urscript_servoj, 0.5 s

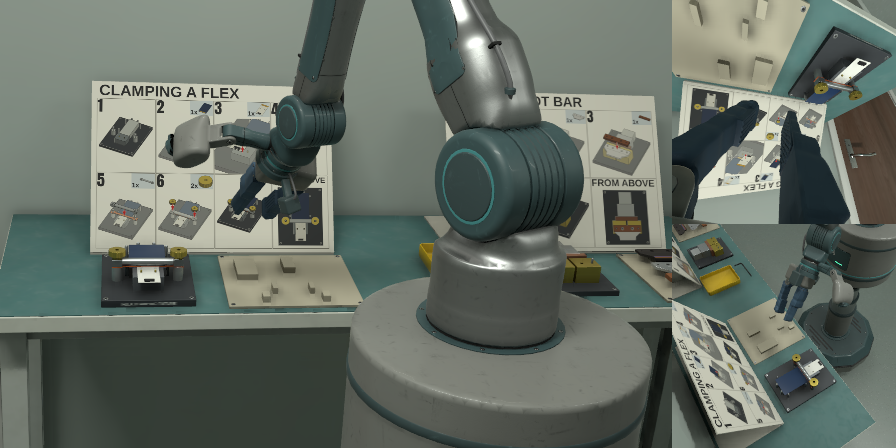R joints -21 33 132 1 -29 20, 555 203 152, 65 24 -72, -8 96 25, 33. Torso joints 286. Camera -1053 498 727, 90 -25 -34, -24 -97 7
servoj([-0.3743, 0.5688, 2.3099, 0.0259, -0.5101, 0.3574])
rq_move(163)
set_torso([0.286])

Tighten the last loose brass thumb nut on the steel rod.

servoj([-0.3446, 0.5929, 2.4306, 0.0351, -0.8112, -0.0016])
